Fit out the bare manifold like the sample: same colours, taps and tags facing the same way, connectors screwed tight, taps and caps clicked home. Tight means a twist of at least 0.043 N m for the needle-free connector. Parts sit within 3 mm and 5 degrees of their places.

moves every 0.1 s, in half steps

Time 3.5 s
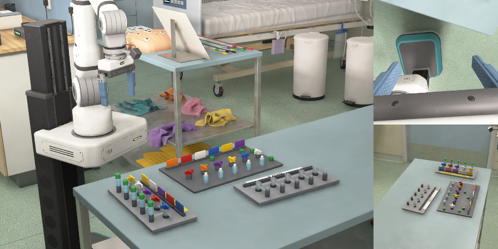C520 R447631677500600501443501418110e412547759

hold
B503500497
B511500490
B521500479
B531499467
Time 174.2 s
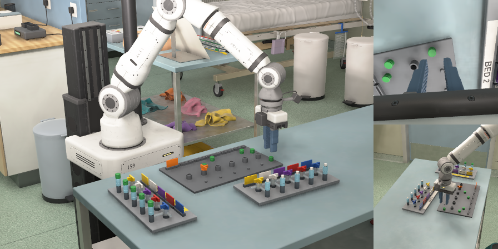C520 R563675676500600499544500410024e492565709

R505524510
hold
hold
hold
R499508497
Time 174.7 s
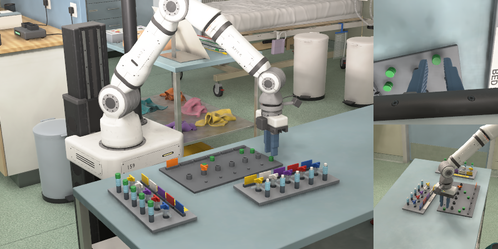C520 R563678678500600500544500410024e493566709

R499518497
R499524497
R500522500
R499516502
hold
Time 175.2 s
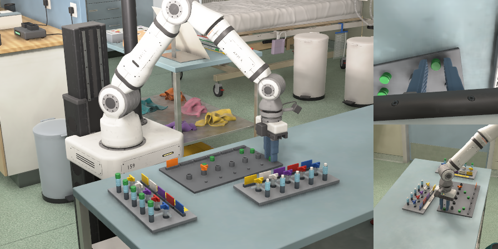C520 R563684677500600500544500410024e495568708

R500502500
R501500498500500500476
hold
R500498500
hold
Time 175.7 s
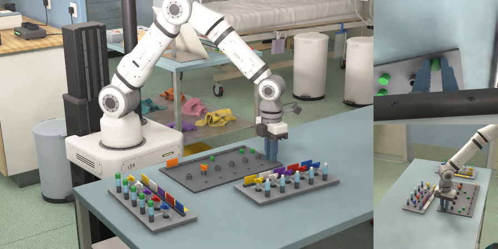C520 R563684677500600500544500410015e495568708

hold
hold
R500488500
R500472500
R505444493500502500500
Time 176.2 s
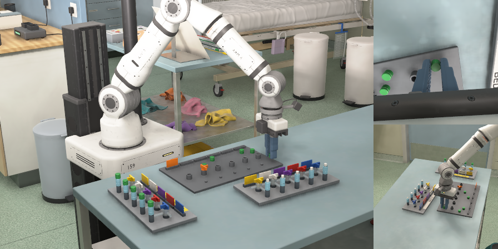C520 R563680677500600500544500410014e494567708

R513424483500504500500
R529422462500508500500
R548436441500512500500
R564464422502516501500
R573486410500520500500
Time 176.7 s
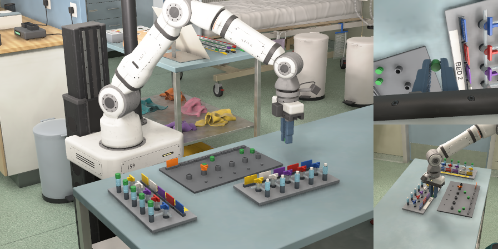C520 R575664663500600501534501406014e496570704

R577498405500520500500
R577502405498520499500
R573508410498520499500
R567512419498518499500
R547516443498512499500
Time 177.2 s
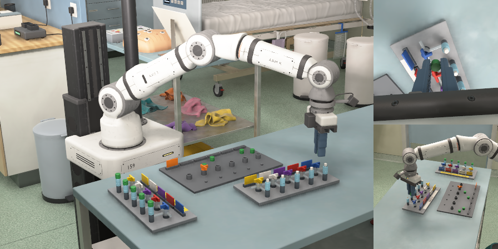C520 R594665640499600500517500402014e513596689

R527518468499506497500
R511510487499504497500
R501504496500502500500
R500500500
hold
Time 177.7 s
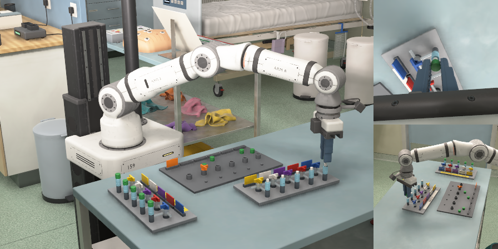C520 R596667637500600500515500401014e517604686

hold
R499506502
R499514502
R500518500
R500518500
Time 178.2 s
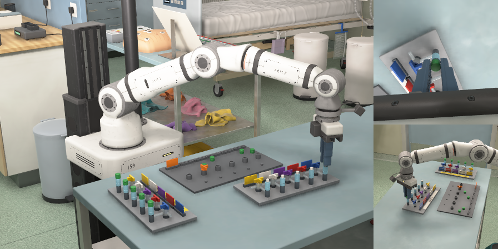C520 R596670638500600500515500401014e517604686

R500516500
R500518500
R500514500
R500518500
hold
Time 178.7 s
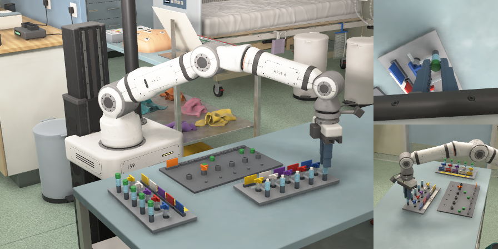C520 R596671638500600500515500401014e517604686

hold
hold
R500520500
R500524500
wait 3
R500508500
